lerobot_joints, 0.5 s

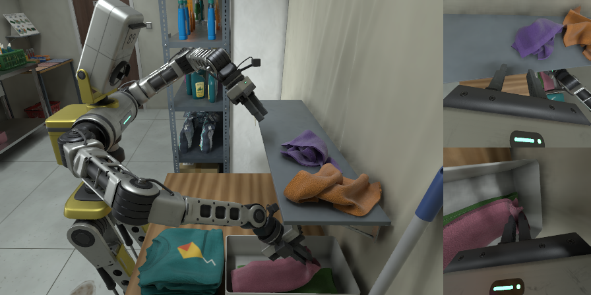R joints 87 47 -111 71 -123 28 -39, 670 -341 928, 73 0 -68, 68 1 73, 8. L joints 121 6 -95 74 -93 70 54, 560 -65 1241, 64 -21 -74, -31 -95 0, 43. Torso joints 444. Base. Camera 462 -931 1559, -3 89 -45, 100 3 -1
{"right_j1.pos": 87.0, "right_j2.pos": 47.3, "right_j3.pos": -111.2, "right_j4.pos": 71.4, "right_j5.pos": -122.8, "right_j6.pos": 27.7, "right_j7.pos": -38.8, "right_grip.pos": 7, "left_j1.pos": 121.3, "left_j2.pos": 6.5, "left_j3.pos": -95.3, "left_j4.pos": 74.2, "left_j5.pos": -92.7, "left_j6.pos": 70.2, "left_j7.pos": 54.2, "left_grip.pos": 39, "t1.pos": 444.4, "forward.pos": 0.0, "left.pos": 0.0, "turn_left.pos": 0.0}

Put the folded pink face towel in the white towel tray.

{"right_j1.pos": 85.8, "right_j2.pos": 44.6, "right_j3.pos": -111.3, "right_j4.pos": 66.4, "right_j5.pos": -119.7, "right_j6.pos": 25.8, "right_j7.pos": -41.6, "right_grip.pos": 5, "left_j1.pos": 121.3, "left_j2.pos": 6.5, "left_j3.pos": -95.3, "left_j4.pos": 74.2, "left_j5.pos": -92.7, "left_j6.pos": 70.2, "left_j7.pos": 54.2, "left_grip.pos": 39, "t1.pos": 444.4, "forward.pos": 0.0, "left.pos": 0.0, "turn_left.pos": 0.0}
